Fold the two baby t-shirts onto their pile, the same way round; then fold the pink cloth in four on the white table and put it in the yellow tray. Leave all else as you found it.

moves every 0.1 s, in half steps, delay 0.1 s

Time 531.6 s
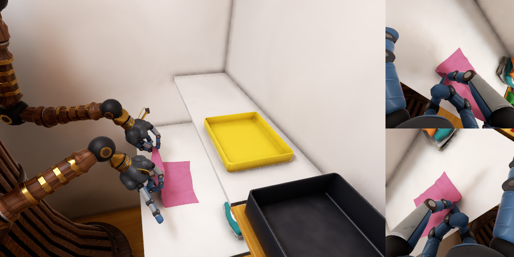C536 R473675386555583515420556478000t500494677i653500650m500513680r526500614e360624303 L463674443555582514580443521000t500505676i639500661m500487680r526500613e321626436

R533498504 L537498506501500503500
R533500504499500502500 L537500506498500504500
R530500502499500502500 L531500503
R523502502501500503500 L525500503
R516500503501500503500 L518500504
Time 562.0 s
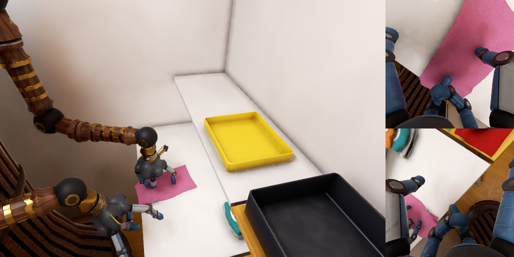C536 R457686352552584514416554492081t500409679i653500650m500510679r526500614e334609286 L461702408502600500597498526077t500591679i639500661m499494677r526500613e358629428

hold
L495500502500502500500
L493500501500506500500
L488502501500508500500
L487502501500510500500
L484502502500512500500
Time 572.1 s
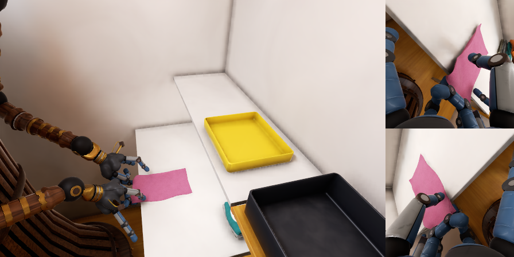C536 R445703388560572536424565497016t500474683i653500650m500510679r526500614e342614288 L438703417570572499567435536066t500575683i639500661m500490679r526500613e295615442

Rt500514496 Lt500492503
Rt500515494 Lt500492503
Rt500512494 Lt500490502
Lt500487501
Lt500485500
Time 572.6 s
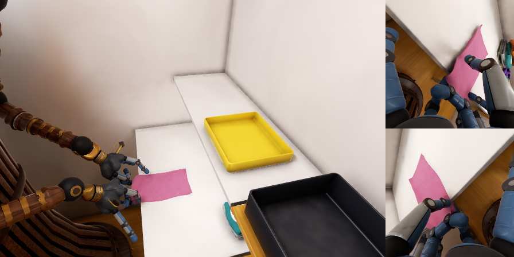C536 R445703388560572536424565497000t500492677i653500650m500512680r526500614e342614288 L438703417570572499567435536050t500559687i639500661m500490679r526500613e295615442

Lt500484499
Lt500484499
Lt500484498
Lt500484497
Lt500483496
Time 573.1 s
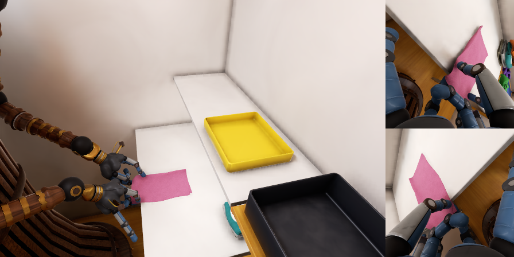C536 R445703388560572536424565497000t500493676i653500650m500513680r526500614e342614288 L438703417570572499567435536025t500534686i639500661m500490679r526500613e295615442

Lt500483495
Lt500483494
Lt500485494
hold
Lt500493496
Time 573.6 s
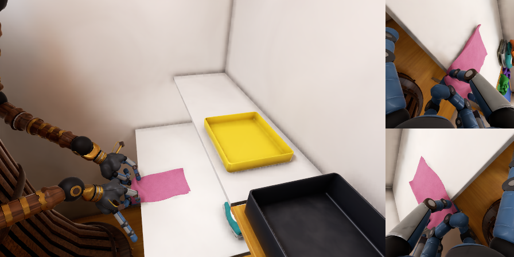C536 R445703388560572536424565497000t500493676i653500650m500513680r526500614e342614288 L438703417570572499567435536002t500509679i639500661m500488680r526500613e295615442

hold
Lt500496497
hold
hold
R500494500499500502500 L500494500
R500488500 L502488501501500503500
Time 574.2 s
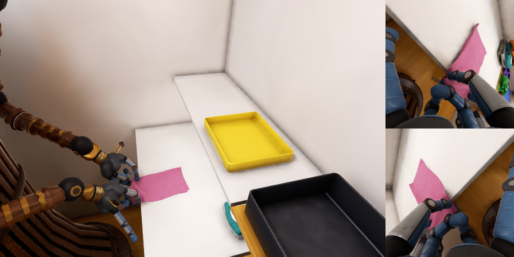C536 R445702388559572536424565497000t500494676i653500650m500513680r526500614e342614288 L438702417570572499567435536000t500506676i639500661m500487680r526500613e295615442

R504482502499500502500 L504482500
R504480500498500504500 L506478501501502503500
R508472501498498505500e509502495 L508472501499502506500
R511468505497498507500 L512468503499502508500
R515466505496498509500 L516466503500502509500
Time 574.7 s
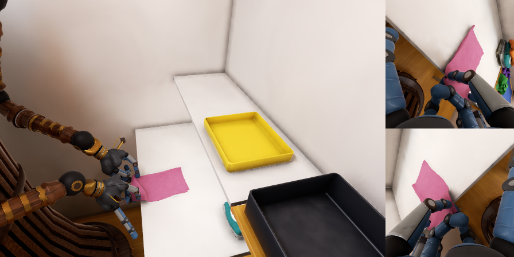C536 R446696389556575535421561495000t500494676i653500650m500513680r526500614e344614286 L439696417566575498570438535000t500506676i639500661m500487680r526500613e296616446

R518468504495496511500 L520468505500502511500
R522470505494496513500 L524470506498504514500
R525472509493496515500 L525470507496504518500
R527474508493496516500 L525472507495504520500
R527476508494496519500 L527474508498504519500
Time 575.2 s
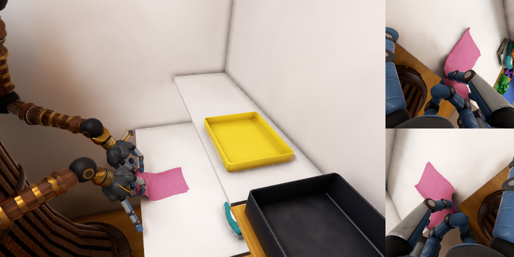C536 R452688390545583532415551489000t500494676i653500650m500513680r526500614e354619288 L445688419555583494579450534000t500506676i639500661m500487680r526500613e306620448

R529476509494496519500 L530478507498504519500
R531478509493496516500 L530478507496504518500
R531480509493496516500 L529480509496504518500
R533482510494496517500 L531482509496504518500
R533484510494496517500 L531484509497504516500
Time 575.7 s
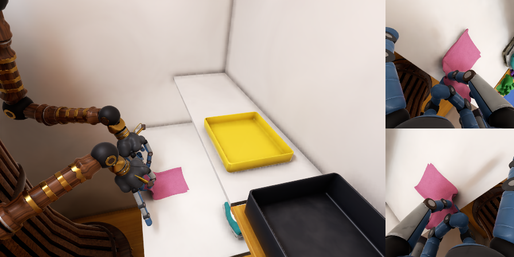C536 R460683393530591529408536483000t500494676i653500650m500513680r526500614e367625298 L453683421540591490588465532000t500506676i639500661m500487680r526500613e322625444

R533488508494496517500 L531486509499504517500
R533492508494496519500 L533490510498504519500
R535494509494496519500 L533494508495504520500
R536494512494496519500 L533496508495504520500
R534494511493496516500 L533496510496504518500
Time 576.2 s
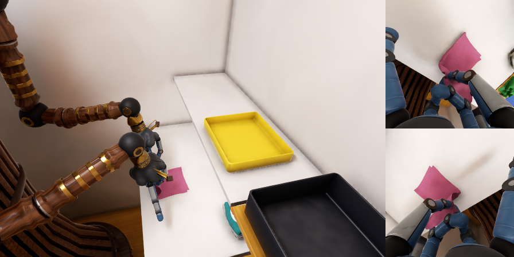C536 R469681396513596525404519478000t500494676i653500650m500513680r526500614e382629311 L462681424524596485594481530000t500506676i639500661m500487680r526500613e342629437

R531496509493496515500 L526496510497504516500
R523498508496496514500 L521496507498504514500
R515498505498498510500 L515496505500502511500
R512496503497498507500 L510498502499500506500
L504498500
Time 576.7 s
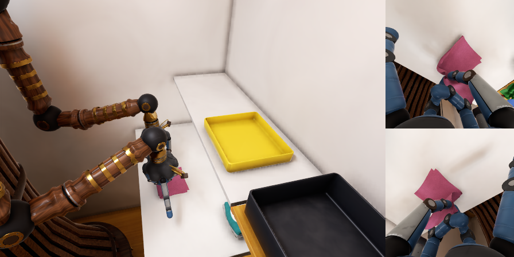C536 R475681398502598521403507475000t500494676i653500650m500513680r526500614e393629320 L467681426512598482596493528000t500506676i639500661m500487680r526500613e356629432

R500498500
hold
hold
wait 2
R496498500 L496498500
L496498500
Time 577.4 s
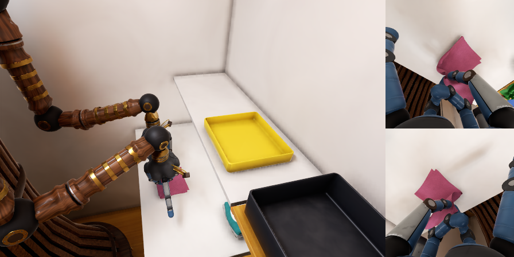C536 R475681398501598521403506475000t500494676i653500650m500513680r526500614e393629320 L467681426512598482596493528000t500506676i639500661m500487680r526500613e356629432

hold
R498500499
hold
hold
R502500501 L502500501501500503500
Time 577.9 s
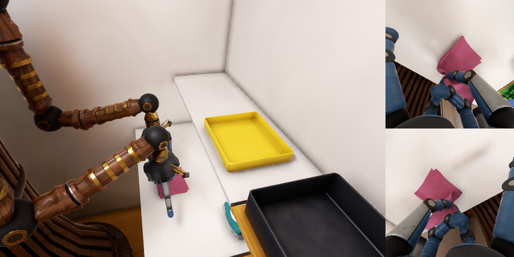C536 R475681398501598521403506475000t500494676i653500650m500513680r526500614e393629320 L467681426512598482596493528000t500506676i639500661m500487680r526500613e356629432

R505502502499500502500 L505502502
R512504503500500504500 L512506503498502504500
R515506505500500504500 L514508504498502504500
R517510506498500504500 L517510506498502504500
R519514506498498505500 L520512509499502506500
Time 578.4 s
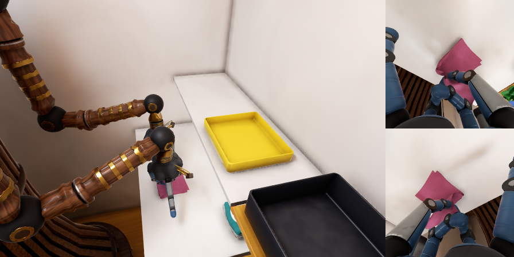C536 R478682399498598520403503475000t500494676i653500650m500513680r526500614e396629323 L470683427509598481596496527000t500506676i639500661m500487680r526500613e360628431

R521516507498498505500 L520516509499500506500
R520516505499498506500 L519516506499500506500
R517516506499500506500 L517518506
R515518505498500504500 L517518506498502504500
R515520505498498504500 L515520507498502504500
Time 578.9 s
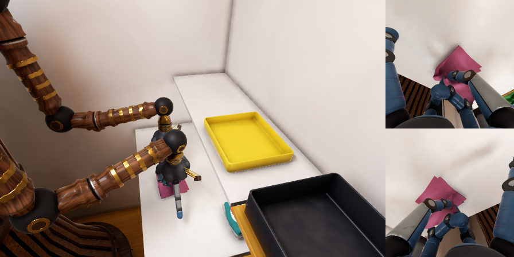C536 R484688401492598518404497473000t500494676i653500650m500513680r526500614e404628328 L476688429503598480597503525000t500506676i639500661m500487680r526500613e371626428

R514522504498498504500 L513520506500500504500e529494504
R511524505499500502500 L512522503501500503500e522496510
R509524504 L509524504e516496509
R506520501 L504522502e511496505
R503516499 L500516500e507498503
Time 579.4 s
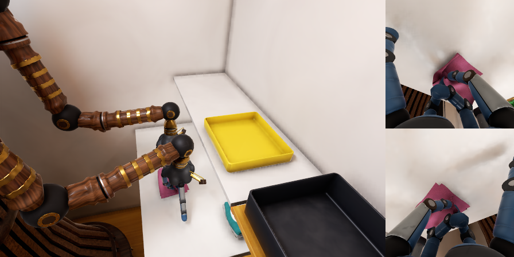C536 R487695402489598518404494473000t500494676i653500650m500513680r526500614e408627331 L479695430500598480597506525000t500506676i639500661m500487680r526500613e376625430

R500512500498500499500 L501512498
R500508500 L501510498502500501500
hold
hold
hold
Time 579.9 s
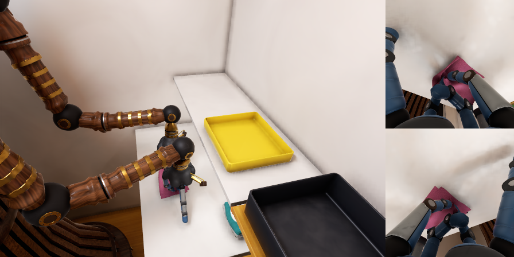C536 R488697402490598517404494473000t500494676i653500650m500513680r526500614e409627331 L480697430499598480597506525000t500506676i639500661m500487680r526500613e377625430

hold
R497500501
hold
hold
Lt500510503
hold
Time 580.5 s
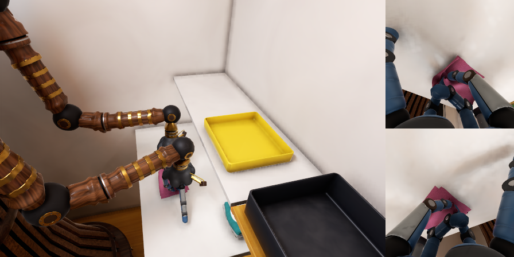C536 R488697402490598517404494473000t500494676i653500650m500513680r526500614e409627331 L480697430499598480597506525001t500508677i639500661m500487680r526500613e377625430

Lt500510503
Lt500510502
R498498499 Lt500510502
Lt500510501
Lt500510501
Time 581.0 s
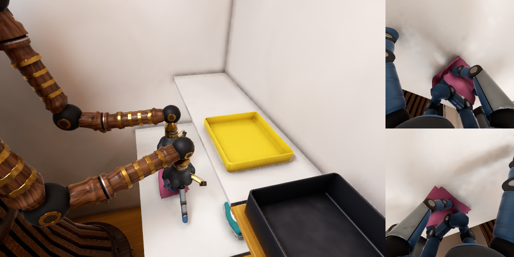C536 R488697402490598517404494473000t500494676i653500650m500513680r526500614e409627331 L480697430499598480597506525015t500524681i639500661m500490679r526500613e377625430

Lt500510501
Lt500510500
Lt500510500
Lt500510500
Lt500511500
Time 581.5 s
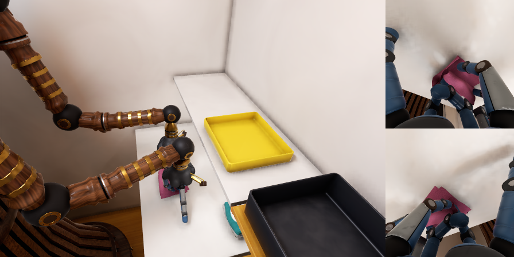C536 R488697402490598517404494473000t500494676i653500650m500513680r526500614e409627331 L480697430499598480597506525032t500542681i639500661m500490679r526500613e377625430

Rt500490503 Lt500514501
Lt500515501
Rt500490502 Lt500515500
Rt500490502 Lt500514499
Rt500490501 Lt500514499
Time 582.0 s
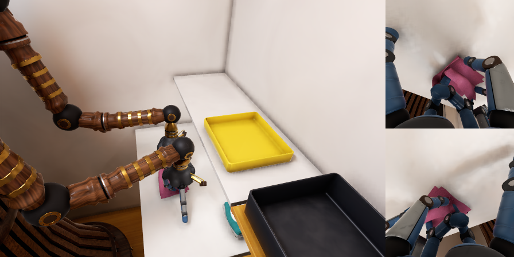C536 R488697402490598517404494473009t500481679i653500650m500510679r526500614e409627331 L480697430499598480597506525055t500564682i639500661m500490679r526500613e377625430

Rt500490501 Lt500515499
Rt500490501 Lt500515498
Rt500490500 Lt500511498
Rt500490500
Rt500490500 Lt500502499
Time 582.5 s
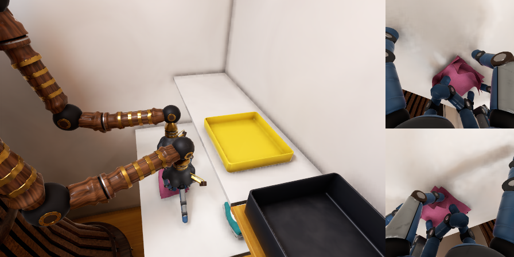C536 R488697402490598517404494473025t500465680i653500650m500510679r526500614e409627331 L480697430499598480597506525075t500584679i639500661m500490679r526500613e377625430

Rt500488501
Rt500487501
Rt500486501
Rt500486500
Rt500485500
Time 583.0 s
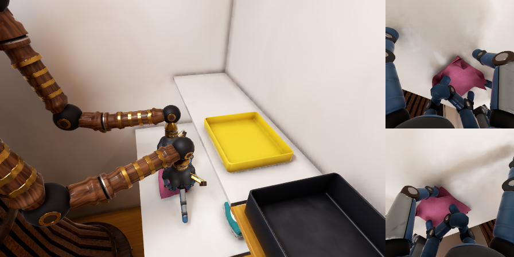C536 R488697402490598517404494473046t500444681i653500650m500510679r526500614e409627331 L480697430499598480597506525075t500584679i639500661m500490679r526500613e377625430

Rt500483500
Rt500483499
Rt500485498
Rt500487498
hold
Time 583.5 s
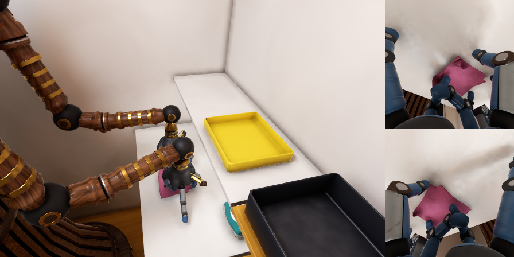C536 R488697402490598517404494473071t500419680i653500650m500510679r526500614e409627331 L480697430499598480597506525075t500584679i639500661m500490679r526500613e377625430

Rt500496499
R498498499
R497492497501500498500 L498492499501500498500
R497482492500500496500 L496482498502500496500
R494472484500502491500 L497472497503500497500
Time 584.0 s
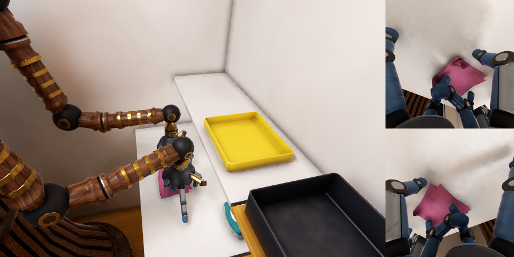C536 R488695401491598517404496473075t500415679i653500650m500510679r526500614e408627331 L480695430501598481597504525075t500584679i639500661m500490679r526500613e376625430

R492466479500502489500 L495466496506498496500
R487466466499504487500 L497472492508498497500
R483468451499506482500 L498486486509500500500
R478476442499506482500 L499492482508500501500
R474480440498508484500 L500494480508500501500
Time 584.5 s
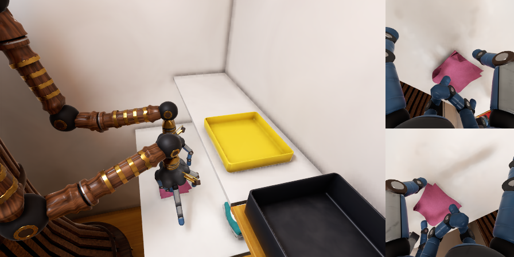C536 R485687393504598517403508476075t500415679i653500650m500510679r526500614e398629324 L479690428502599487597501526075t500584679i639500661m500490679r526500613e374626429

R472484439498508484500 L500496480506500501500
R472488441498506484500 L500498480506500501500
R467490441497506483500 L498498479506500501500
R462494443497506483500 L498498479506500501500
R456498447497506481500 L500498480506500501500
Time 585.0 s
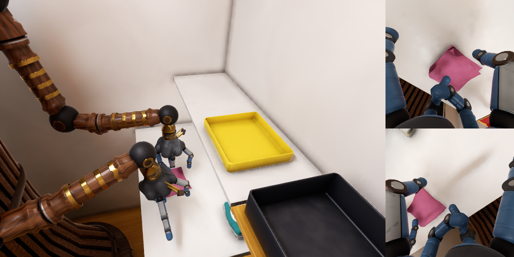C536 R477683375522597514405524483075t500415679i653500650m500510679r526500614e376628307 L480689422501600494597500526075t500584679i639500661m500490679r526500613e375626427

R452500450496504479500 L500500480
R448502455496504479500 L501502483504500502500
R444504459498504479500 L500506485504500502500
R443506461499502478500e418460443 L500508485504500500500
R442510463497502477500 L500510485
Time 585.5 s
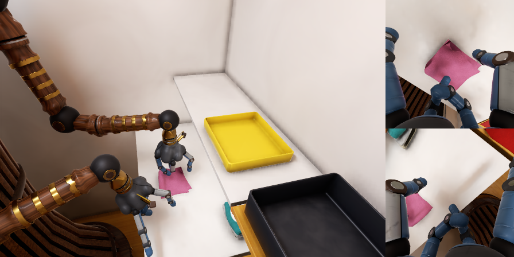C536 R464684362541591511410542485075t500415679i653500650m500510679r526500614e353619290 L480691418500600498596500526075t500584679i639500661m500490679r526500613e376625426

R448510470497504481500 L501508487502500501500
R455510478498504484500 L500506491502500501500
R465508484499502488500 L501506494
R472506490500500491500 L500504496
R483504494
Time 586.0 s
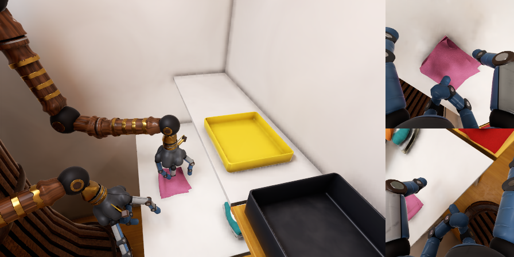C536 R454686356553585509417553486075t500415679i653500650m500510679r526500614e340610281 L481693415500600500596500526075t500584679i639500661m500490679r526500613e377625425

R492502499499500497500 L497500501
L497500501
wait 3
L497498501
hold
L497498501
hold
L497498501
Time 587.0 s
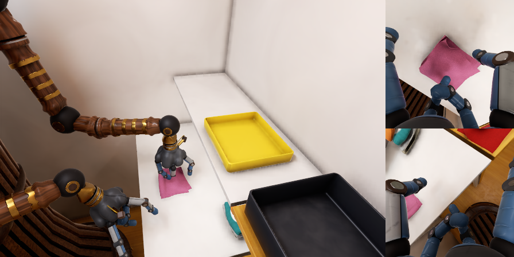C536 R453687356554584509417554486075t500415679i653500650m500510679r526500614e339610281 L481693415500600500597500526075t500584679i639500661m500490679r526500613e377625425

hold
Lt500478500
hold
Lt500480500
Lt500485500
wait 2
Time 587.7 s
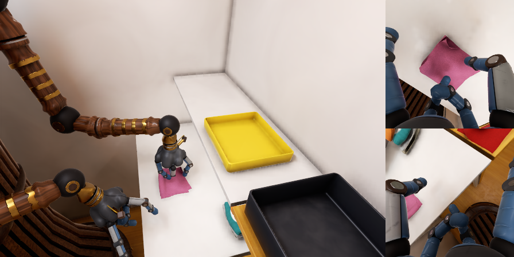C536 R453687356554584509417554486075t500415679i653500650m500510679r526500614e339610281 L481693415500600500597500526049t500558679i639500661m500490679r526500613e377625425

hold
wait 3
L497502501
L497506501
L496512500
L496516500
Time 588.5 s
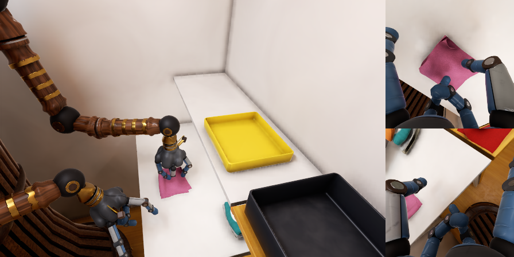C536 R453687356554584509417554486075t500415679i653500650m500510679r526500614e339610281 L481694415500600499597500526043t500552679i639500661m500490679r526500613e377625425

L496520500
L496522498
L496520498500500500500
L496516500
L497510501
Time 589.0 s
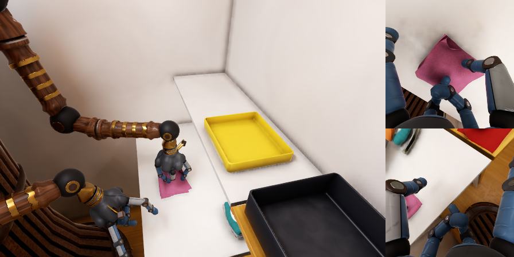C536 R453687356554584509417554486075t500415679i653500650m500510679r526500614e339610281 L480700415499600500597501526043t500552679i639500661m500490679r526500613e377625425

L498508499
hold
L496504500
hold
hold
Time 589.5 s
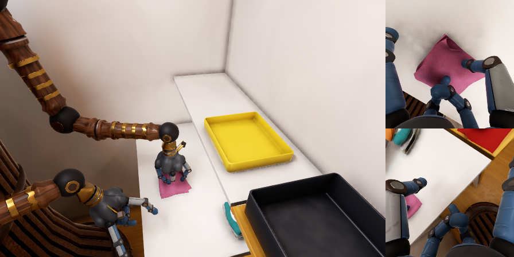C536 R453687356554584509417554486075t500415679i653500650m500510679r526500614e339610281 L480701415501600500596500526042t500552679i639500661m500490679r526500613e377625425

L492504499
L486504498
L478504495
L472504494
L466504493
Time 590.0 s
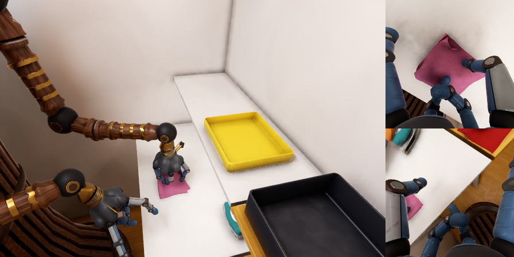C536 R453687356554584509417554486075t500415679i653500650m500510679r526500614e339610281 L478701414501600500597499526043t500553679i639500661m500491679r526500613e374626425

L462504492
L460504491
L460504491
L460504491
L461504489
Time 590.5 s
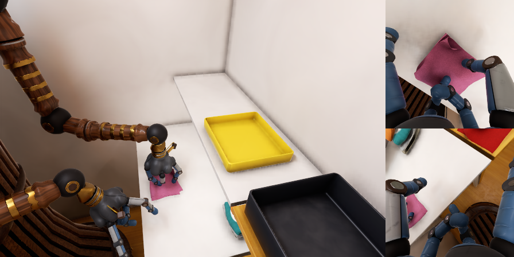C536 R453687356554584509417554486075t500415679i653500650m500510679r526500614e339610281 L468701411501600500596499526043t500553679i639500661m500491679r526500613e364628427

L461504489
L460504491
L460504491
L460504491
L458504490
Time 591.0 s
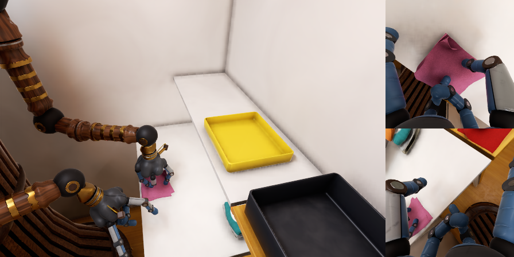C536 R453687356554584509417554486075t500415679i653500650m500510679r526500614e339610281 L460701409501600500596499526043t500553679i639500661m500491679r526500613e358629429

L459504488
L465504491
L470504493
L476504496
L482504496
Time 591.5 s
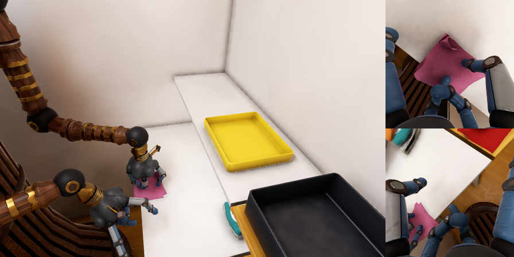C536 R453687356554584509417554486075t500415679i653500650m500510679r526500614e339610281 L452701407501600500597499526043t500553679i639500661m500491679r526500613e350629430

L488504497
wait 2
L496504500
hold
L496502500
R497498501503500499500 L496494500
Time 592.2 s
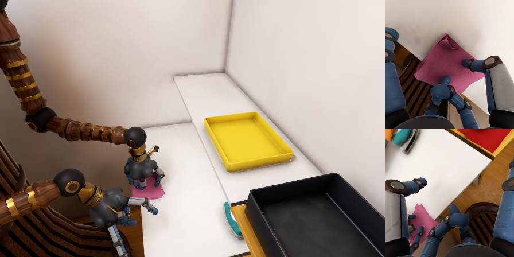C536 R453687356554584509417554486075t500415679i653500650m500510679r526500614e339610281 L450701406501600500596499526043t500553679i639500661m500491679r526500613e349629431

R495500502506498501500 L495482502
R492502503509498500500 L496466505
R489504504508498497500 L494456508
R484508510504498495500 L488452523502496496500
R478510519502498496500e486494507 L477454540503492493500
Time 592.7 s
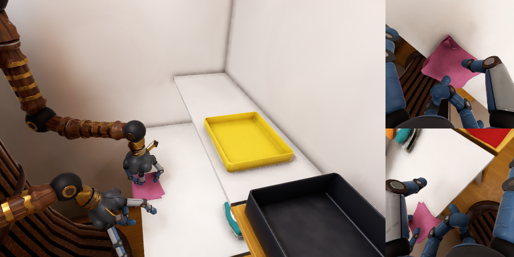C536 R451687357554583514418556488075t500415679i653500650m500510679r526500614e338608279 L449693408501600500596500527042t500552679i639500661m500491679r526500613e348629431

R477510522500498496500e484494510 L469462554502488490500
R477510522500496496500e488496508 L468470562501486487500
R478512525500496496500e490498507 L471474564502486486500
R479514528501498494500 L474474563504486486500
R476518533501498494500 L476474564504488486500
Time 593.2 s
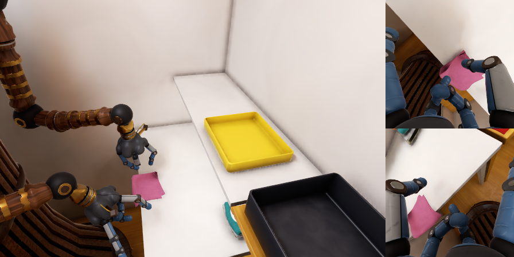C536 R446691363557580516421559486075t500415679i653500650m500510679r526500614e335607281 L443684423512599502592488538042t500552679i639500661m500491679r526500613e334628435

R472522538498496495500 L480474563502488486500e447490520
R470522541498496495500 L482472564502488486500
R470524548500498496500 L481474566500490485500
R470526552501498494500 L481476566498490484500
R472528558501496494500e528520510 L482476564498488484500
